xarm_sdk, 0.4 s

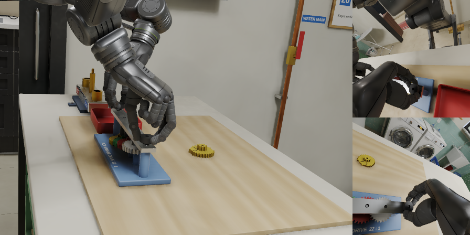R 438 -121 102, 0 1 -100, 90 -44 0, 18, tips 16 29 125, 24 62 126, 6 61 125, -10 43 56, -22 41 51. L 440 104 103, 1 -1 -100, 76 65 0, 17, tips 16 -29 125, 26 -60 126, 7 -62 125, -10 -43 56, -22 -42 51. Base. Camera 194 -827 355, 37 89 -28, 93 -36 10
right.set_servo_cartesian([437.7, -120.6, 102.4, 179.9, -0.4, 63.8])
right.set_gripper_position(158)
right.move_thumb(15.6, 28.8, 124.9)
right.move_index(23.6, 62.4, 125.5)
right.move_middle(5.8, 60.8, 125.1)
right.move_ring(-9.9, 42.7, 55.5)
right.move_little(-21.9, 41.4, 50.9)
left.set_servo_cartesian([439.8, 103.8, 103.0, 179.9, 0.9, 130.3])
left.set_gripper_position(152)
left.move_thumb(16.4, -28.9, 124.6)
left.move_index(25.5, -59.9, 126.3)
left.move_middle(6.8, -62.2, 125.4)
left.move_ring(-9.8, -43.3, 55.6)
left.move_little(-22.1, -41.8, 50.9)
base.move(0.0, 0.0, 0.0)

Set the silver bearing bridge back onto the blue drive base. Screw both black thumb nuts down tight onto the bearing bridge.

right.set_servo_cartesian([438.4, -119.3, 102.1, 180.1, 0.0, 17.4])
right.set_gripper_position(25)
right.move_thumb(17.6, 50.8, 117.8)
right.move_index(21.7, 51.4, 121.6)
right.move_middle(5.9, 51.3, 121.3)
right.move_ring(-10.1, 42.1, 56.0)
right.move_little(-21.1, 40.5, 51.7)
left.set_servo_cartesian([440.8, 103.7, 102.6, 179.1, 0.4, 84.1])
left.set_gripper_position(21)
left.move_thumb(18.2, -51.2, 117.5)
left.move_index(21.9, -45.6, 121.1)
left.move_middle(6.1, -52.0, 121.1)
left.move_ring(-9.8, -43.5, 55.4)
left.move_little(-21.5, -41.1, 51.6)
base.move(0.0, 0.1, 0.0)
